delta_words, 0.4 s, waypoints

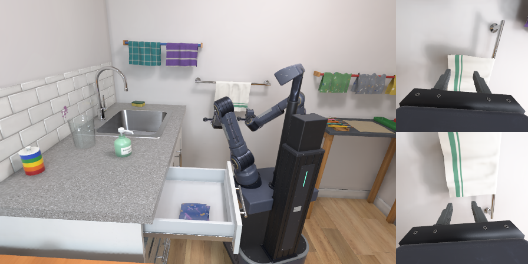R 390 508 1621, 2 -9 100, 0 -100 -9, 45. L 156 509 1627, 2 -9 100, 0 -100 -9, 54. Base. Camera 1451, 1 39 92, 100 -3 0

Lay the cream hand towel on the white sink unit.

R right 1 down 56 away 4 tipaway 1 L right 1 down 56 away 4 tipaway 1 B500500500
